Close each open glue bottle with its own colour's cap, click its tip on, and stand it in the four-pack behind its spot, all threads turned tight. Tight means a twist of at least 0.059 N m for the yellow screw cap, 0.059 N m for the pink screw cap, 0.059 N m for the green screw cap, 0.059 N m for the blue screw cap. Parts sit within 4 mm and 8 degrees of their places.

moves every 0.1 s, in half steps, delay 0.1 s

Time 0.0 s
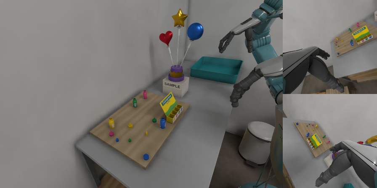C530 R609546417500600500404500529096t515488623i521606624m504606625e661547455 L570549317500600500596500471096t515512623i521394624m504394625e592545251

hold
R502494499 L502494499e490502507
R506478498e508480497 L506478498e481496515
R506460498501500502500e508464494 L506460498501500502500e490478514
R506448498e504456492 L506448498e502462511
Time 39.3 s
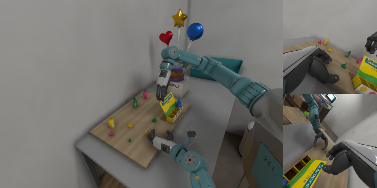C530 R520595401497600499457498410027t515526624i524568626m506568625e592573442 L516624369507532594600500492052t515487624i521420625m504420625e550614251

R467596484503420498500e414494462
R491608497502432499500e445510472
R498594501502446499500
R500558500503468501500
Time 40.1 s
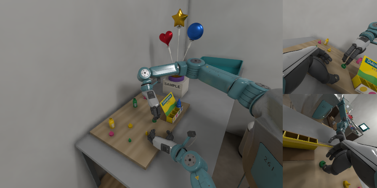C530 R510619396500600500526500403027t515526624i524568626m506568625e569571431 L516624369508532594600500492052t515487624i521420625m504420625e550614251

R501524502
R501536502m500502500
R500538500
R500526500
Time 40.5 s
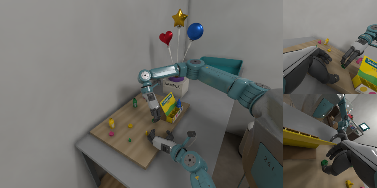C530 R510623396500600500526500403032t515523624i524570626m506570625e569572431 L516624369508532594600500492052t515487624i521420625m504420625e550614251

hold
hold
hold
Rt500505500i500495500m500495500
R500500500
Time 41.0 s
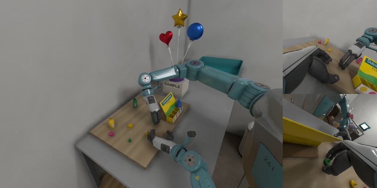C530 R510626396500600500526500403032t515523624i524570625m506570625e569574431 L516624369508532594600500492052t515487624i521420625m504420625e550614251

Ri500494500m500495500
R498500501t500503500i500494500m500495500
Rt500503500i500494500m500495500
Rt500503500i500494500m500495500
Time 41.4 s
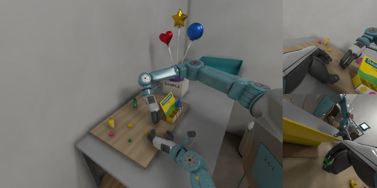C530 R510626396500600500526500403020t515528624i524563626m506563625e569574431 L516624369508532594600500492052t515487624i521420625m504420625e550614251

R500500500t500499500i500494500m501500500
Rt500503499i499498499m500499499
Rt501509498i499497498m500497498
Rt501513497i499496498m500495498
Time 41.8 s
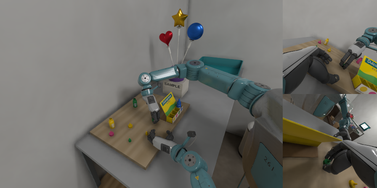C530 R510626396500600500526500403018t515528624i524560626m506561625e569573431 L516624369508532594600500492052t515487624i521420625m504420625e550614251

Rt501509498i499496499m500496499
R500494500i499495499
R496466505t501509498
R488438515500504500500
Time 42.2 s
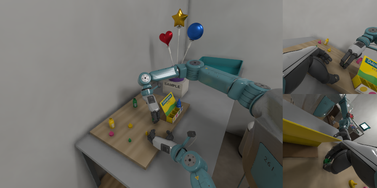C530 R510625396500600500526500403016t515529624i524560626m507561625e569573431 L516624369508532594600500492052t515487624i521420625m504420625e550614251

R467440544500522500500e492478491
R447458575500546500500i499495498m500495498e490478490
R434472591500572500500t501510497i499494498
R433476594500592500500t501512497m499494498
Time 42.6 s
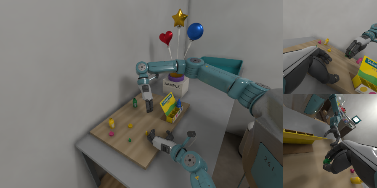C530 R502614407500600500502500400016t515529624i524560626m507561625e567569430 L516624369507532594600500492052t515487624i521420625m504420625e550614251

R431480595500600500500i499494498
R433480594501600502500
R441484581501584502500
R453490563501564502500
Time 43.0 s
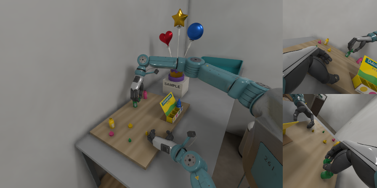C530 R488610427501600500437500422016t515530624i524560625m506561625e568569430 L516624369508532594600500492052t515487624i521420625m504420625e550614251

R471496536503536501500
hold
R498500501501502502500
hold
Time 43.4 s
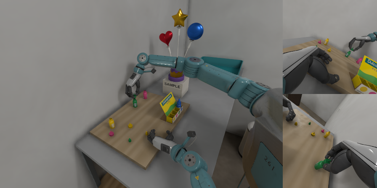C530 R483609433500600500422501438016t515530624i524560625m506561625e566568428 L516624369508532594600500492052t515487624i521420625m504420625e550614251

hold
R499504498503500501500
R499510498e504494502
R499516498
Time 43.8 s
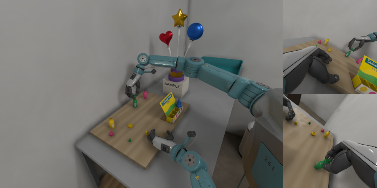C530 R483609433500600501421501438016t515530624i524560625m506561625e567568429 L516624369508532594600500492052t515487624i521420625m504420625e550614251

R499518498
R500518500
R501516502
R501510502
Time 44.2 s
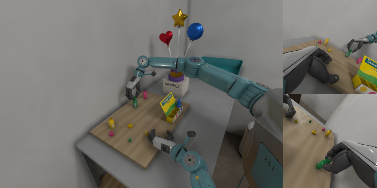C530 R483613433500600501421501438016t515530624i524560625m506561625e567568429 L516624369508532594600500492052t515487624i521420625m504420625e550614251

R500506500
hold
hold
R501504502502522499500
R499504503502548499500
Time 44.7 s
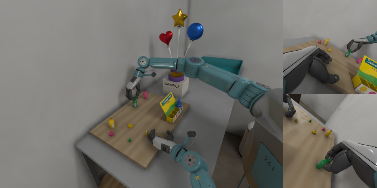C530 R483613433499600501421500438015t515530624i524560625m506561625e567569430 L516624369508532594600500492052t515487624i521420625m504420625e550614251

R501504502500570500500
R501504502500584500500
R500506500501588502500
R500506500501590502500
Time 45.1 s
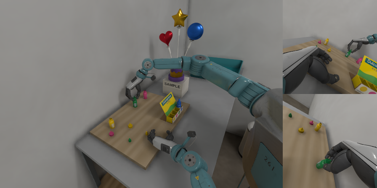C530 R483613433501600502402501480015t515530624i524559625m506561625e576568435 L516624369508532594600500492052t515487624i521420625m504420625e550614251

R500504500498594501500e493496497
R498504501500600500500
R498506501500604500500
R498504501501604502500
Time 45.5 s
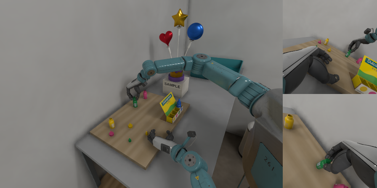C530 R483614433502600501411501546015t515530624i524559625m506561625e576566434 L516624369508532594600500492052t515487624i521420625m504420625e550614251

R499504503503604501500e429472445
R499504503502606499500
R500504500502606499500
R500504500500604500500
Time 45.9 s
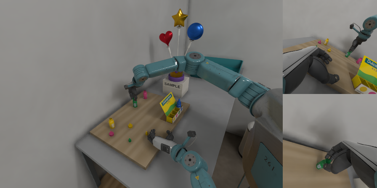C530 R483614433502600500468501595015t515530624i524559625m506561625e562561424 L516624369507532594600500492052t515487624i521420625m504420625e550614251

R500504500502596499500
R502504499502578499500
R501504497500552500500
R501504497500526500500
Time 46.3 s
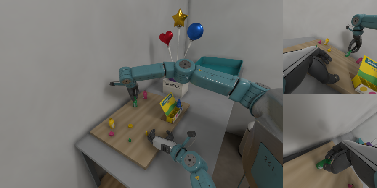C530 R483614433501600499535500594015t515530624i524559625m506561625e546565406 L516624369507532594600500492052t515487624i521420625m504420625e550614251

hold
hold
hold
R500490500
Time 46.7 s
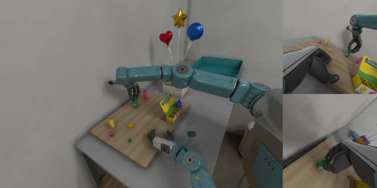C530 R483614433501600499545500589015t515530624i524559625m506561625e543567401 L516624369508532594600500492052t515487624i521420625m504420625e550614251

R501478497500496500500
R507476488500484500500t500512496i498494498m501494497e526464531
R513480477500468500500e544458557
R517486472500460500500e549464561
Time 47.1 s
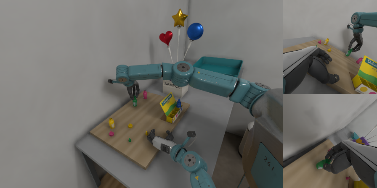C530 R483610432501600499540500591015t515530624i524559625m506561625e545563403 L516624369508532594600500492052t515487624i521420625m504420625e550614251

R516490467500442500500
R520494462499424498500
R524494457499412498500
R527492450499400498500e579502570
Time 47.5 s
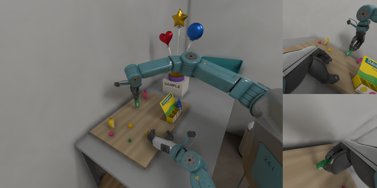C530 R487608425502600500499500600016t514530624i524559625m507561625e558558418 L516624369508532594600500492052t515487624i521420625m504420625e550614251

R528492445499390498500e584510566
R529494444499386498500e582522560
R529494444497386499500t502513497
R528492445497388499500
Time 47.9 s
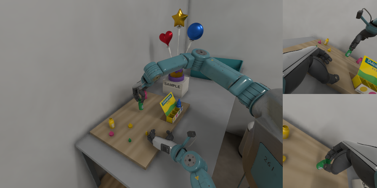C530 R493606414502600502429500571016t514530624i524559625m507561625e574560432 L516624369508532594600500492052t515487624i521420625m504420625e550614251

R528492445499388498500
R529494447499386498500
R529494447499386498500
R527492448499386498500e506502501
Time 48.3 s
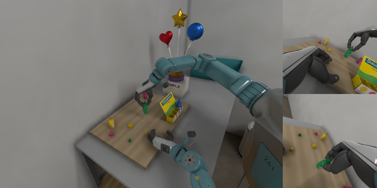C530 R499605403501600502400501495016t515530624i524560625m507561625e586568439 L516624369508532594600500492052t515487624i521420625m504420625e550614251

R526492446499386498500e486488493
R527492443499386498500
R528494445498386497500
R528494445498386497500
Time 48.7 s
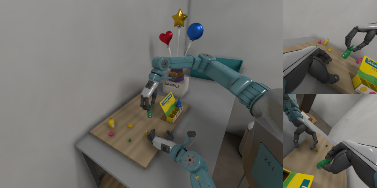C530 R505603392499600503437501423016t515530624i524560625m507561625e584567438 L516624369508532594600500492052t515487624i521420625m504420625e550614251

R527492443499386498500e428478457
R527492443499386498500e421476447
R528496445501386497500e421480440
R526508449501386497500e423488436
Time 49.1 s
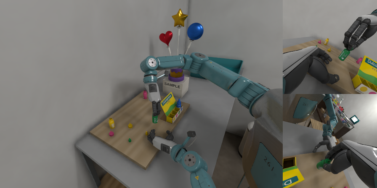C530 R512601380498600501515501401016t515530624i524560625m507561625e569563430 L516624369507532594600500492052t515487624i521420625m504420625e550614251

R522520458499386498500e428498433
R512538475500386500500e436504435
R505546489500396500500e446512442
R501540497500416500500i499495498m499494497e461516457
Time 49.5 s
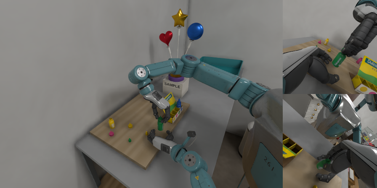C530 R516606371498600499584501446016t515530624i524560625m507561625e554562416 L516624369508532594600500492052t515487624i521420625m504420625e550614251

R500528500500440500500e475510471
R500514500500470500500
hold
hold
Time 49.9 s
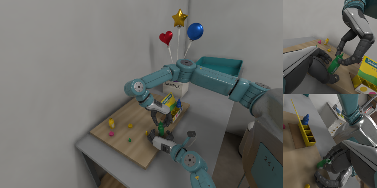C530 R516612371499600499599500489016t515530624i524560625m506561625e549564409 L516624369508532594600500492052t515487624i521420625m504420625e550614251

R500502500506500501500 Lt500498500i500501500m500502500
R502506499509500503500e499490496 Lt500494500i500505500m500505500
R502510499e503486498 Lm500505500
R500512500501504502500e502490499 Lt500499500i499500500m500501500
